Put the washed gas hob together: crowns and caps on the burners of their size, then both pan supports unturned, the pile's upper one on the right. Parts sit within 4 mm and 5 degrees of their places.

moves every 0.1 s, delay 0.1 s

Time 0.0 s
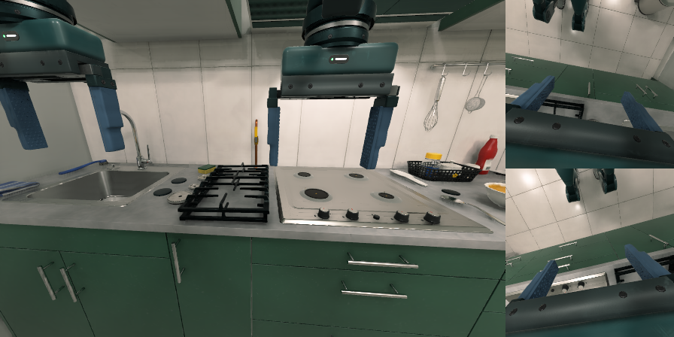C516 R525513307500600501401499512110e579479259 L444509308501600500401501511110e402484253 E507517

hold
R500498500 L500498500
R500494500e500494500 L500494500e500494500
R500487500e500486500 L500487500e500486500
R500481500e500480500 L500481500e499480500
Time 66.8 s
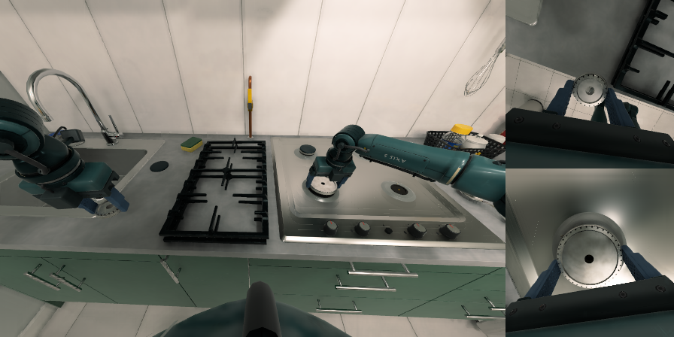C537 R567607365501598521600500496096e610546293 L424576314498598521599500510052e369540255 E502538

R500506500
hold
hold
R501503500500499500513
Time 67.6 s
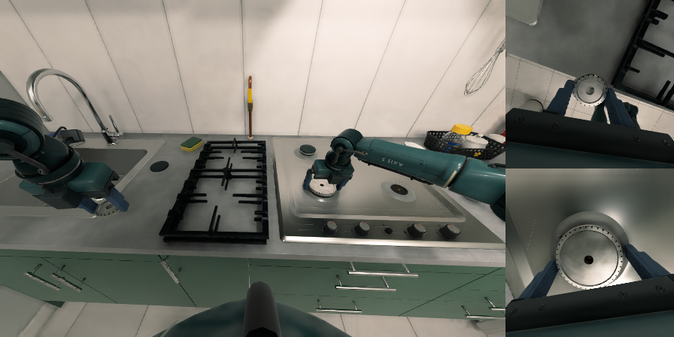C537 R567609365501598521600500497109e611546293 L424576314498598521599500510052e369540255 E502538

R500494500e500492501 L498499505
R501486498e503490498 L496500511500499500500
R503476490500501500500 L491500523
R507470480499502500500 L487500533500498500500
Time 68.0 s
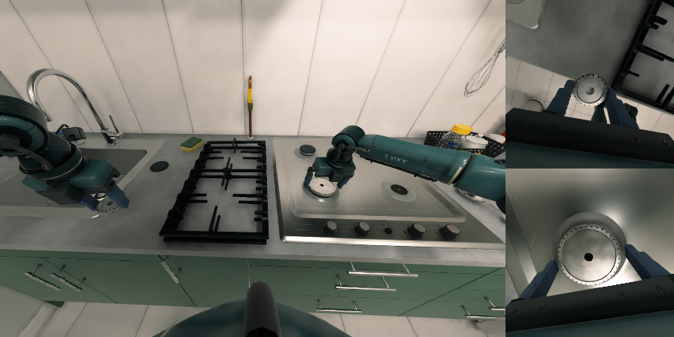C537 R567604363501598521600500496109e612544292 L422576319498598521599500511052e370541257 E502538

R511469468499503500500 L483501542500498500500
R515471459500503500500 L482500546500498500500
R517474453500503500500 L483500544500498501500
R518477452499503500500 L485499538501498501500e509500523
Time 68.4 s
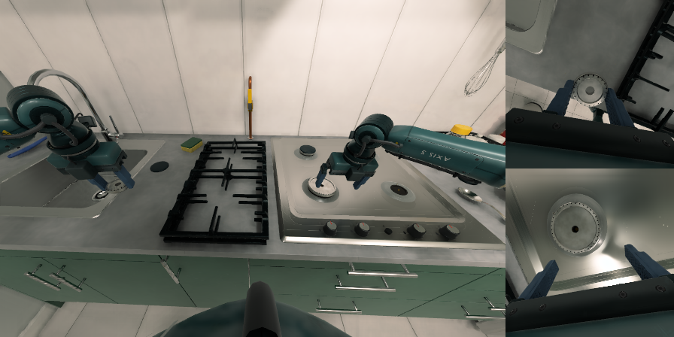C537 R572593350502598521600500493109e620540284 L416576335498598520599499514052e372543265 E502538

R518479451499504500500 L489500528501498501500
R518480449499504500500 L493499518
R518481449499503500500 L497499508
R517482450499503500500
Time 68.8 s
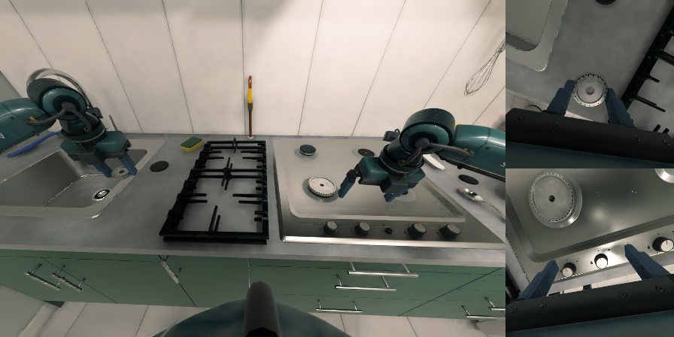C537 R579583329502598521599500487109e630537267 L412576345497598520599500516052e375543272 E502538

R516484454499503500500
R515485458499503499500
R511490470499502499500
R507493481
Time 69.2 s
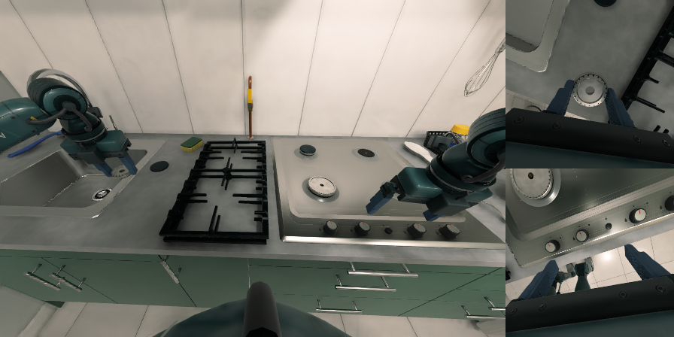C537 R585577311504598521599500483109e636537250 L412575345496598521599500516052e375543273 E502538

R503497491499501500500
hold
hold
hold
hold
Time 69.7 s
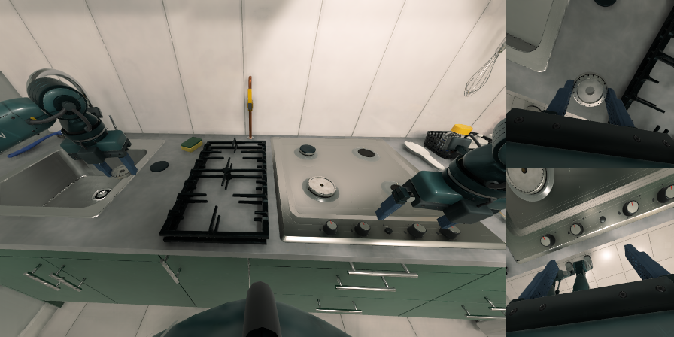C537 R587575307504598520598500482109e637537245 L412575345496598521599500516052e375543273 E502538

B500497500
B500494499
L500500500 B501490499
B501487498
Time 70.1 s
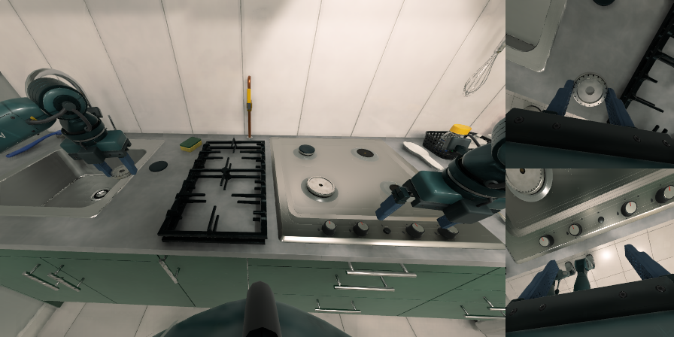C537 R587575307504598520598500482109e636537245 L412575345496598521599500516052e375543273 E502538

B501483498
B500480497
B501478497
B501475496
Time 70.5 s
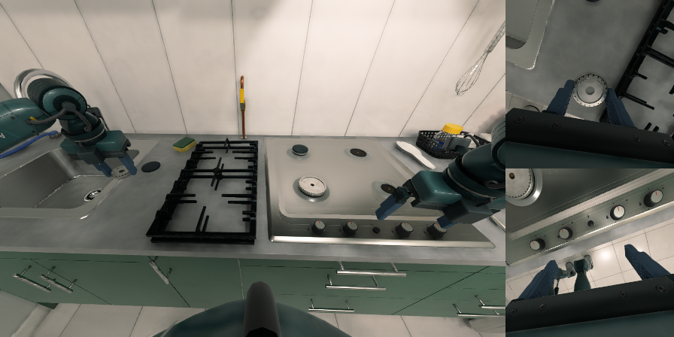C537 R587575307504598520598500482109e636537245 L411576345496598520599500516052e374543272 E502538

B501472496
B501469495
B502467495
B502466495
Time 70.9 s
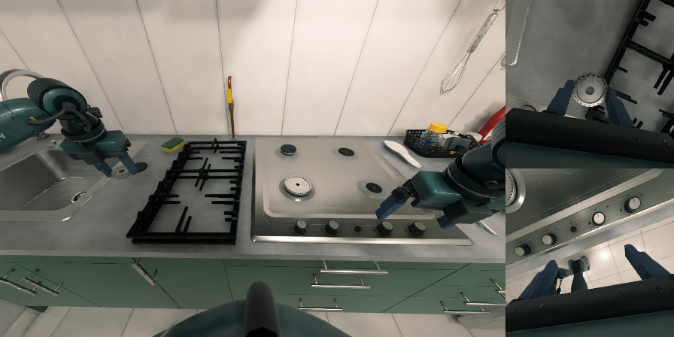C537 R587575307504598520598500482109e637537245 L411575345496598521599500516052e375543273 E502538

B501464495
B501463495
B501461494
B502460494
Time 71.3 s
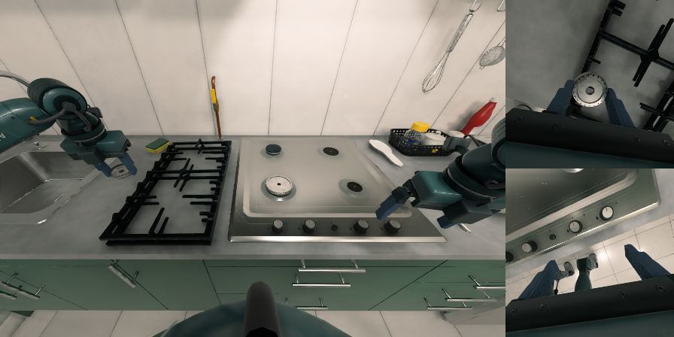C537 R587575307504598520598500482109e635537245 L411575345496598521599500516052e373543273 E502538

B502460494
B502460494
B501459494
B501460494
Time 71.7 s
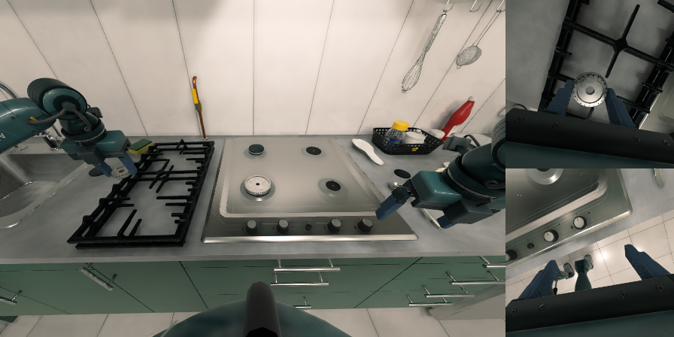C537 R587576307504598520598500482109e635537245 L411576345496598520599500516052e373543272 E502538

B502460494
B502461494
B502463495
B501463495
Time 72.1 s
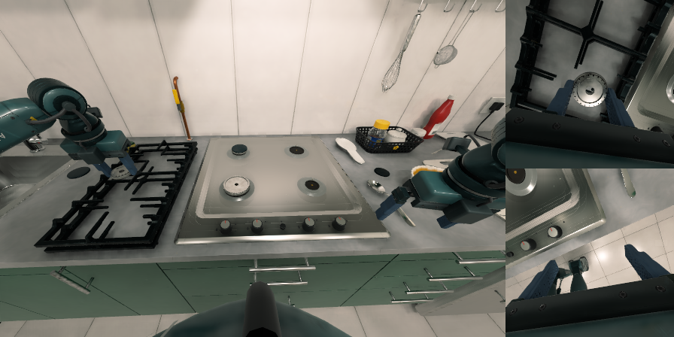C537 R587576307504598520598500482109e635537245 L411576345496598520599500516052e373543272 E502538

B501465495
B501467495
B502470495
B502472496
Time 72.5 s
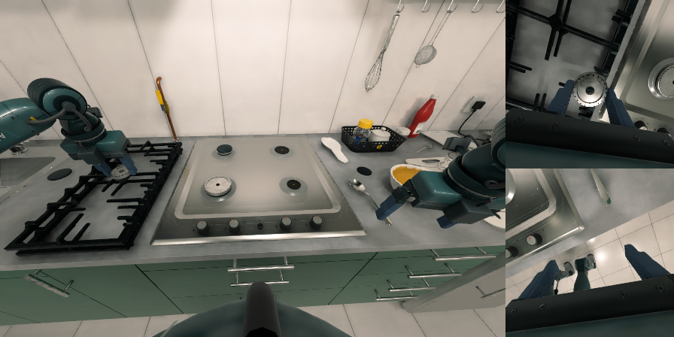C537 R587576307504598520598500482109e637537245 L411575345496598521599500516052e375543273 E502538

B501474496
B501477497
B501480497
B501483498
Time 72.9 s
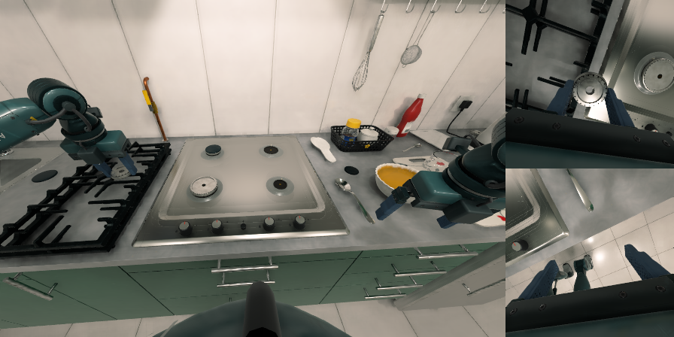C537 R587576307504598520598500482109e635537245 L411575345496598521599500516052e374543273 E502538

B500487498
B500490498
B500493499
hold
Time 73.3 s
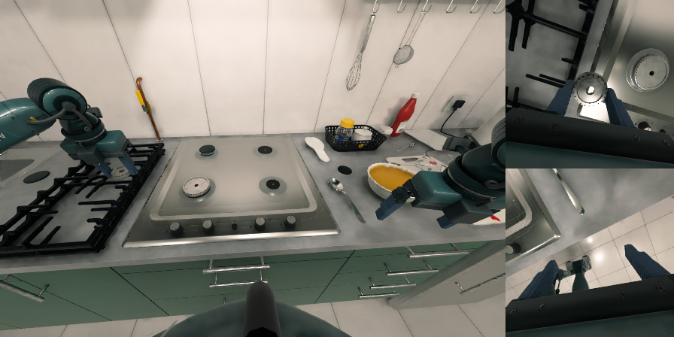C537 R587576307504598520598500482109e636537245 L411575345496598521599500516052e375543273 E502538

B500498500
B501497499
B501493499
B502489498
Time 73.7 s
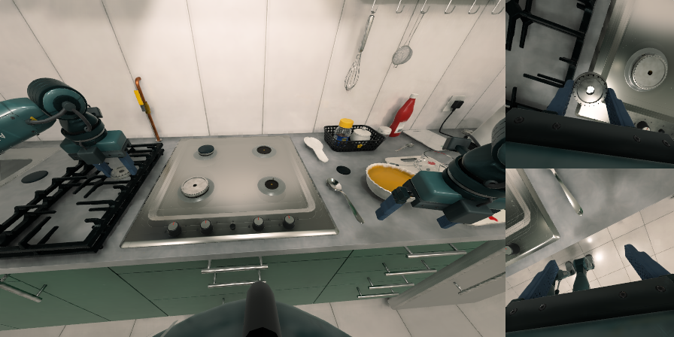C537 R587575307504598520598499482109e637537245 L411576345497598521599500516052e375543273 E502538

B502486498
B502483498
B503480497
B503477496
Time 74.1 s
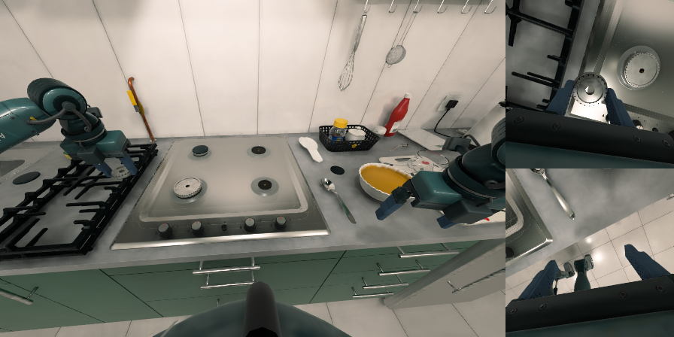C537 R587575307504598520598499482109e636537245 L411576345496598520599500516052e375543272 E502538

B504474496
B504472496
B504470495
B504467495
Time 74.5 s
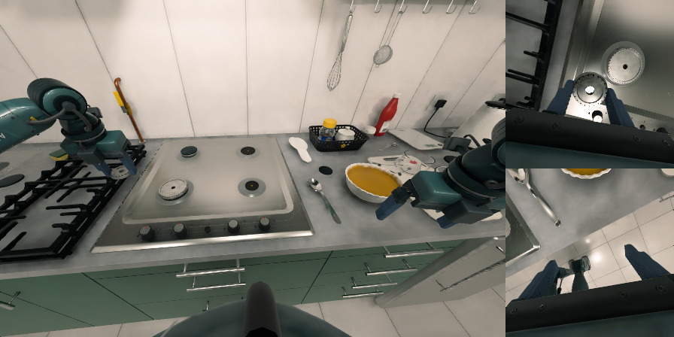C537 R587575307504598520598500482109e637537245 L411576345496598520599500516052e375543273 E502538

B505465495
B506463495
B506462494
B505461494
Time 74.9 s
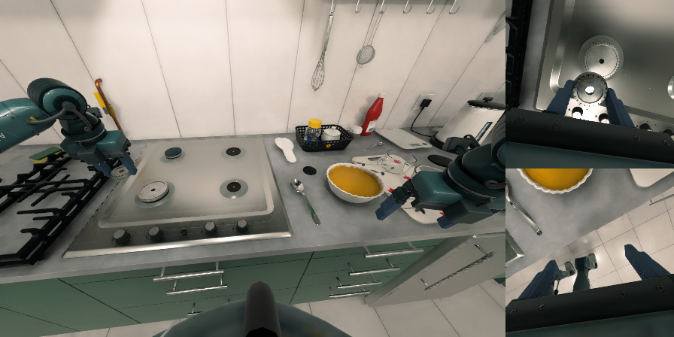C537 R587575307504598520598500482109e635537245 L411576345496598521599500516052e373543272 E502538

B505461494
B506460494
B506459494
B506460494
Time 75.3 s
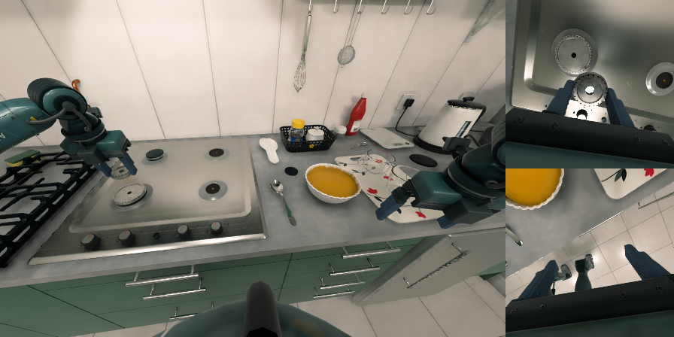C537 R587576307504598520598500482109e635537245 L411575345496598521599500516052e373543272 E502538

B505459494
B505461494
B505462494
B506463494
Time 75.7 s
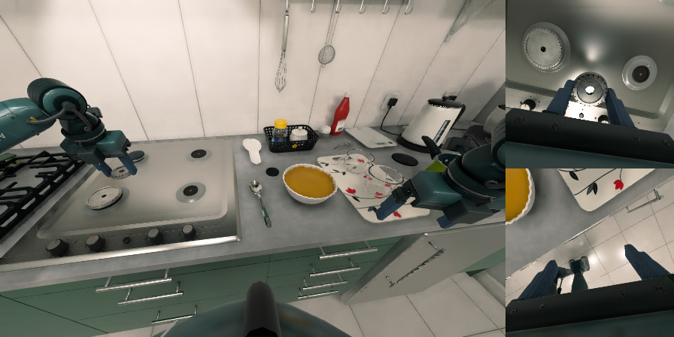C537 R587576307504598520598500482109e634537245 L411575345496598521599500516052e373543272 E502538

B505463494
B505466495
B504468495
B504470496
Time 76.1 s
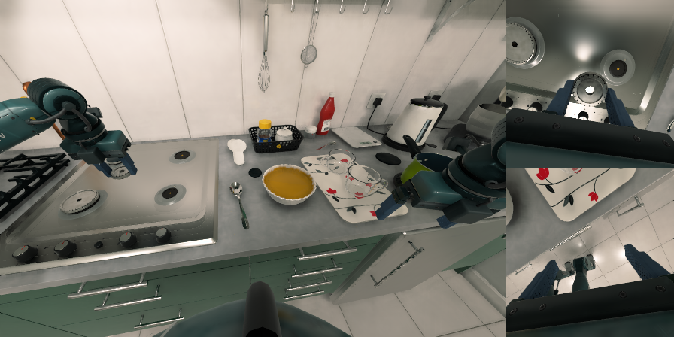C537 R587576307504598520598500482109e635537245 L411575345496598521599501516052e373543272 E502538

B504473496
B504475496
B503479496
B503482497
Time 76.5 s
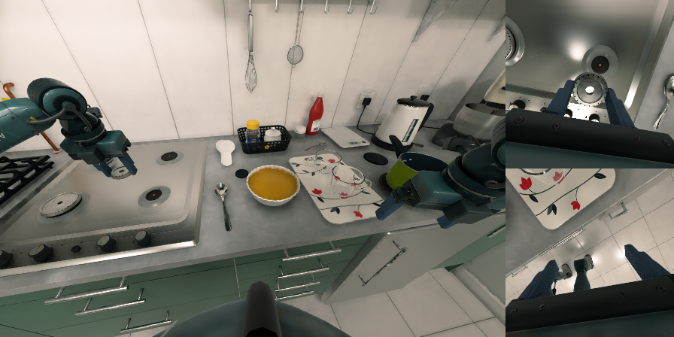C537 R587576307504598520598500482109e635537245 L411575345496598520599500516052e374543272 E502538

B502485498
B502488498
B501491499
B501494499
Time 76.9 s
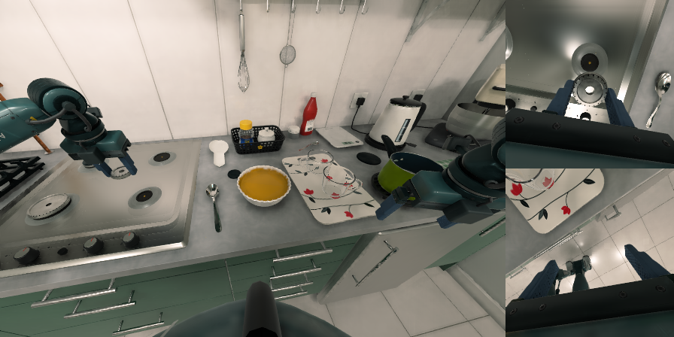C537 R587576307504598520598500482109e637537245 L411575345496598521599500516052e375543273 E502538

hold
hold
hold
L501505500
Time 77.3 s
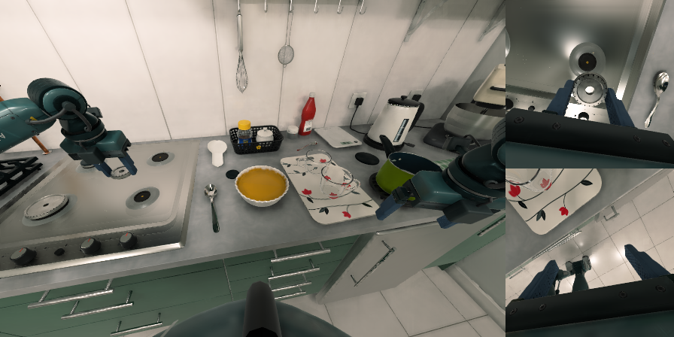C537 R587576307504598520598500482109e637537245 L411576345496598521599500516052e375543273 E502538

L504511501
L508522502
L511532502500499500500
L512537503
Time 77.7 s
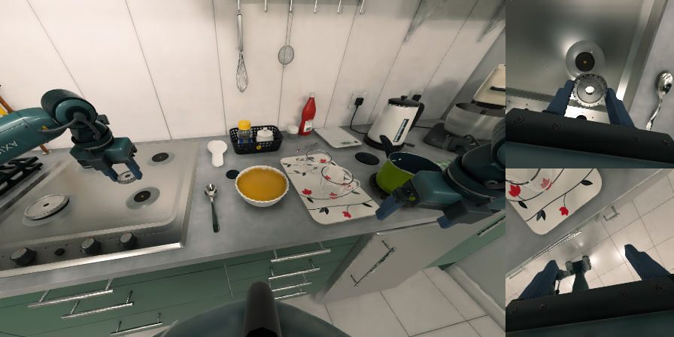C537 R587576307504598520598500482109e637537245 L414584346496598520599500516052e376545273 E502538

L513535503
L510526502
L506517501
L503508500
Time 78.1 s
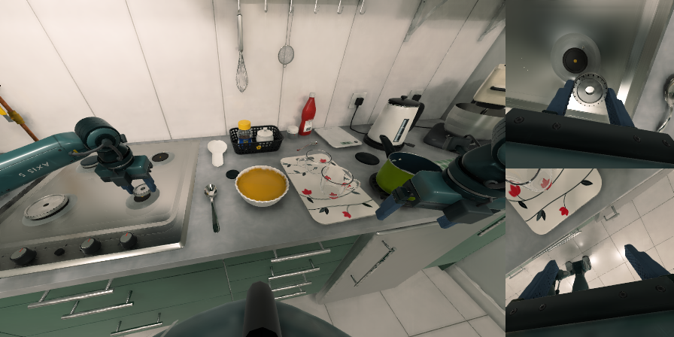C537 R587576307504598520598500482109e637537245 L418596347496598520599500517052e377549275 E502538

hold
L500499500500499500500
L499499500
hold
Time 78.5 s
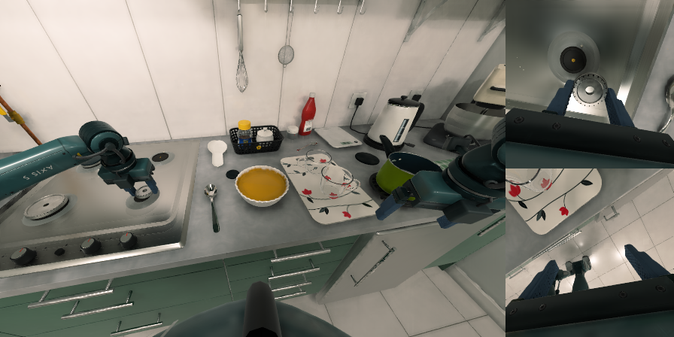C537 R587576307504598520598500482109e637537245 L419596347496598520598500517052e377549275 E502538

L499500500
L496502503
L490505506
L482510511
L476514515
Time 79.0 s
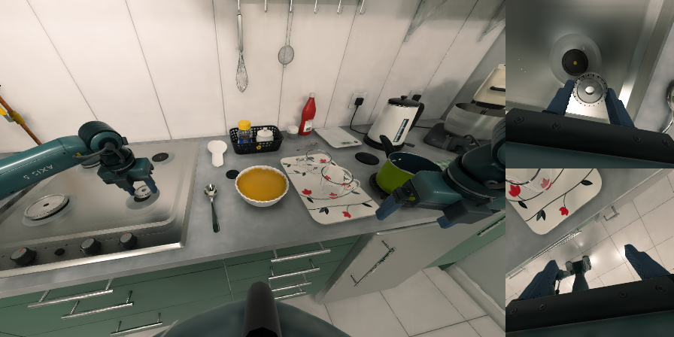C537 R587576307504598520598500482109e637537245 L417597348496598520598500517052e377549275 E502538

L479515514
L485514510
L491513505
L496512502
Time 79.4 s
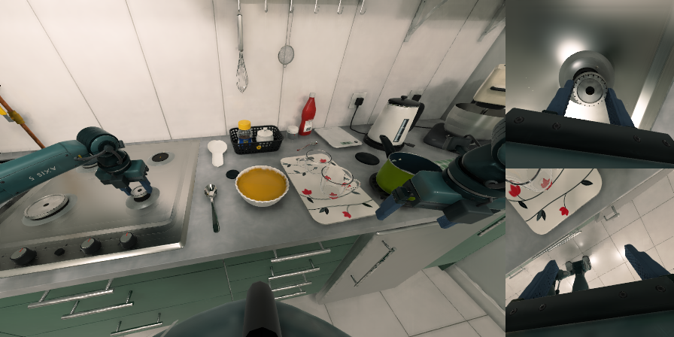C537 R587576307504598520598500482109e637537245 L408603353496598520598500518052e377550275 E502538

L499511500
L500510500
hold
L500502500
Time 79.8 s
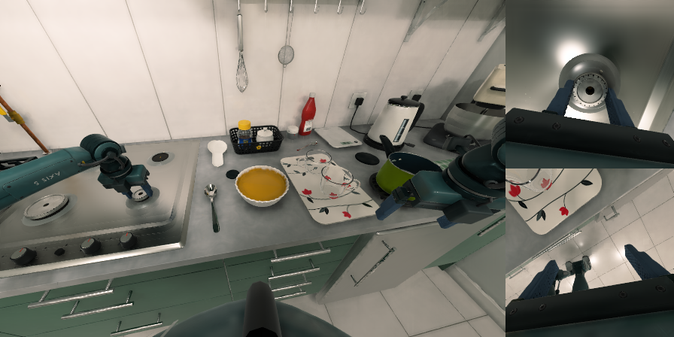C537 R587576307504598520598500482109e637537245 L407608354496598520598500518052e377552275 E502538

hold
hold
L500501500500500500518
hold
hold
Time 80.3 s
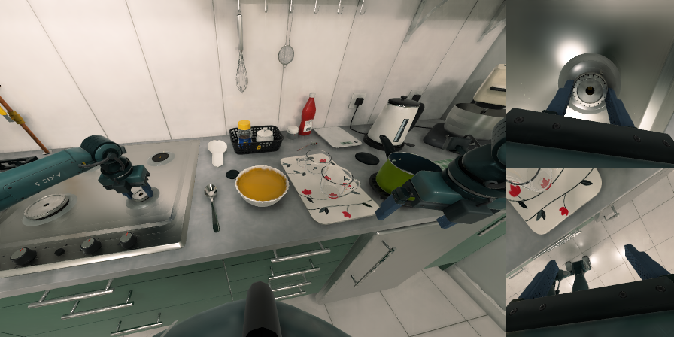C537 R587576307504598520598500482109e637537245 L407608354497598521598500518052e377552275 E502538

hold
hold
hold
L500497500
L500491500
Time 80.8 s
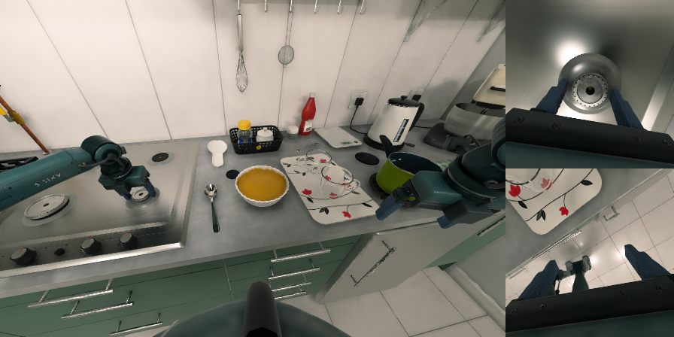C537 R587576307504598520598500482109e637537245 L407608354496598521598500518070e377552275 E502538

L505482503500500500503
L514473507
L526470512
L536472517e517495528
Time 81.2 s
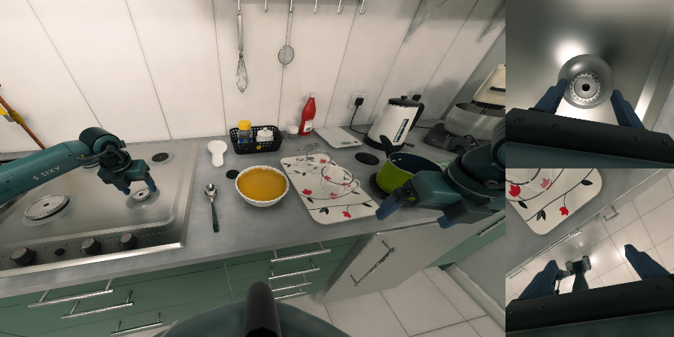C537 R587575307504598520598500482109e637537245 L410601355496598521598500517073e378551277 E502538

L544478521e524495535
L548484523
L549490523
L549495524
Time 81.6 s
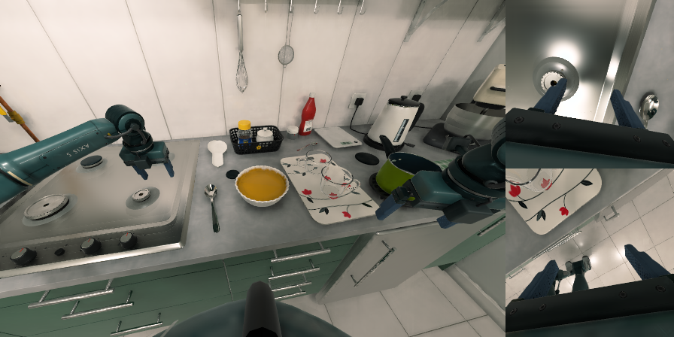C537 R587576307504598520598500482109e637537245 L430591364497598520598500517073e391549294 E502538

L550499524
L551500524
L550503523
L549508523
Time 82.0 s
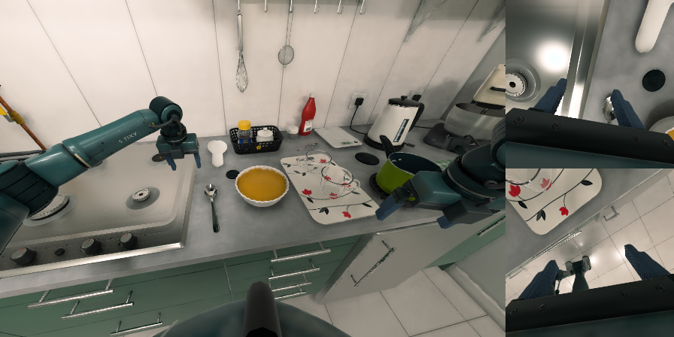C537 R587576307504598520598499482109e637537245 L451591374496598520598500517073e409549307 E502538

L547513523
L546519522
L543524520
L537526517
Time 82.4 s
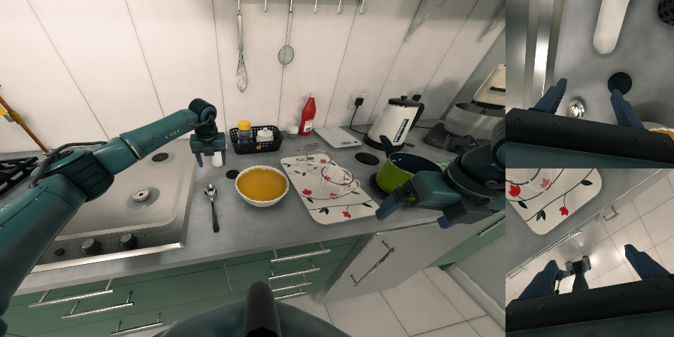C537 R587576307504598520598499482109e637537245 L471597384496598520598500518073e429550314 E502538

L529522514
L518516509
L509509505
L503504502
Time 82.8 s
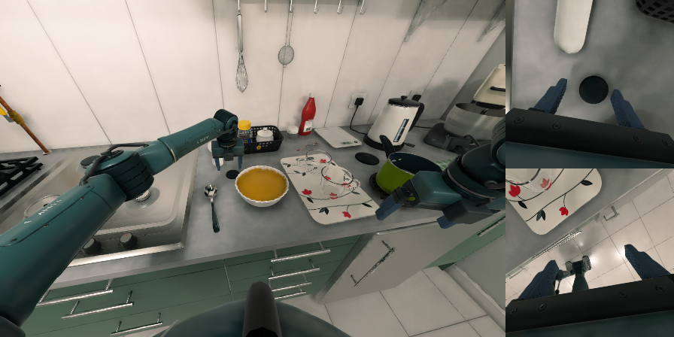C537 R587576307504598520598500482109e637537245 L481605388496598520598500517073e440552315 E502538

hold
hold
hold
L501502498
L503504495
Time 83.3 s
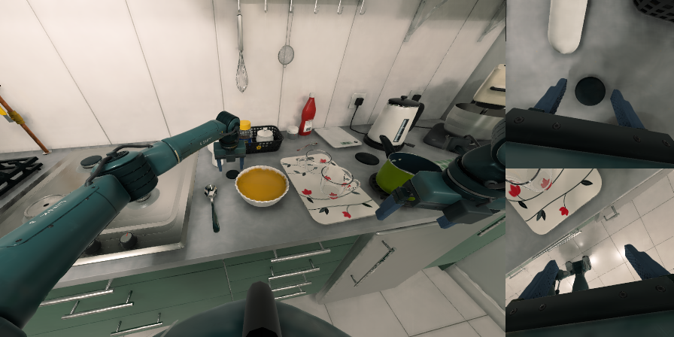C537 R587576307504598520598500482109e637537245 L482606389497598520598500517073e441552316 E502538

L504508494
L503511495
L502512497
L500509499
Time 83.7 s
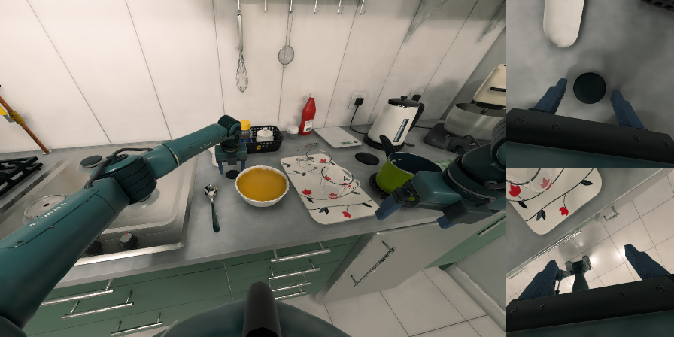C537 R587576307504598520598500482109e637537245 L483609387497598520598500517073e440554315 E502538

L500505500
hold
L500501500
hold
L500501500500500500460
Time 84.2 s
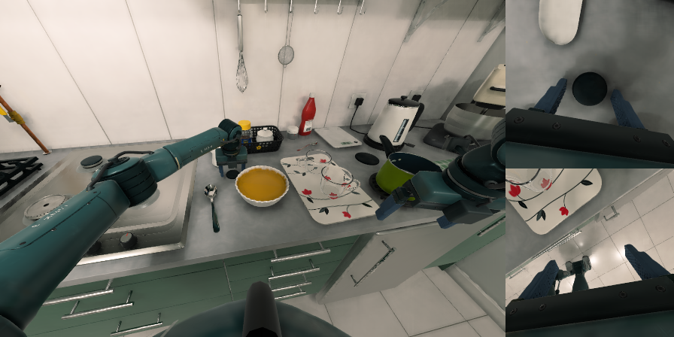C537 R587576307504598520598500482109e637537245 L483611386497598520598500517073e440555315 E502538

L500501500500500500460
L499501500500500501460
L498501500500500501460
L498501500500500500490
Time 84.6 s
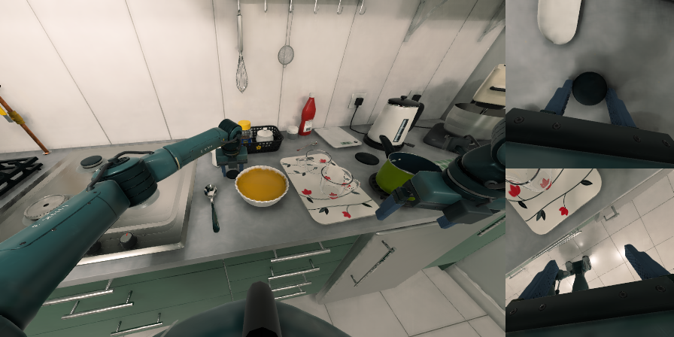C537 R587576307504598520598500482109e637537245 L483611386497598520598500517054e440555315 E502538

L499501500500500500490
L500500500500500501490
L500494500
L499486499
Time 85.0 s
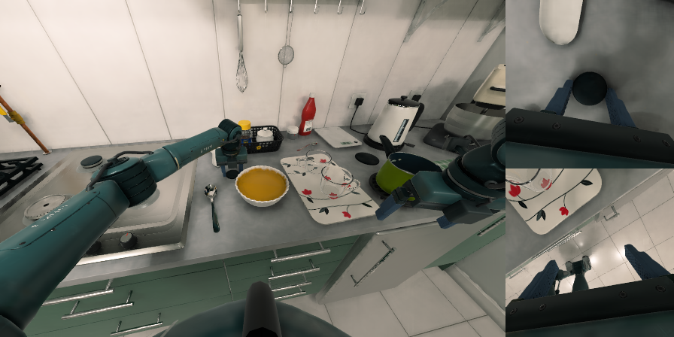C537 R587576307504598520598500482109e637537245 L483611386496598520598500517054e440555315 E502538

L491475495
L482467489
L470466483500500499500
L462469477
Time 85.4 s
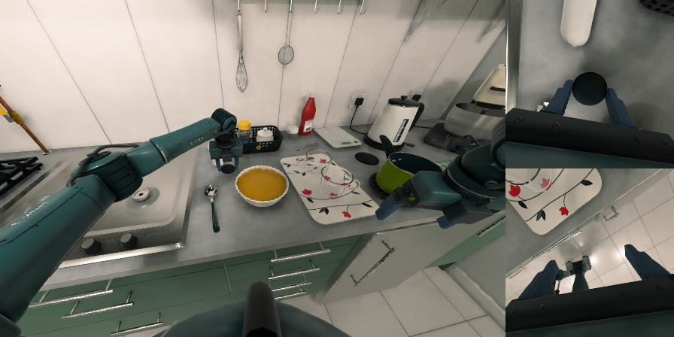C537 R587576307504598520598500482109e637537245 L478600383496598521599500517054e434552315 E502538

L455475474
L454482472
L451491470
L450498469
